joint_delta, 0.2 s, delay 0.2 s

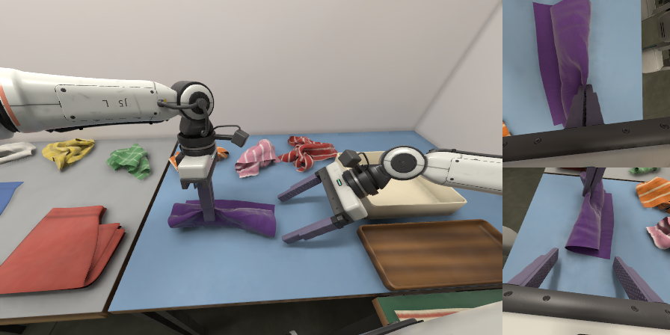R joints 88 84 -102 127 116 -41 -47, 377 -173 33, 19 71 -68, 96 -29 -3, 110. L joints 108 7 -110 80 -57 84 -38, 417 10 53, -23 5 -97, -94 23 23, 2. Torso joints 211. Base. Head -15 42. Camera 151 -22 427, 72 -19 -67, -26 -97 0

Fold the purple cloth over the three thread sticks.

L531531494599449430562501 B500500500 E500500
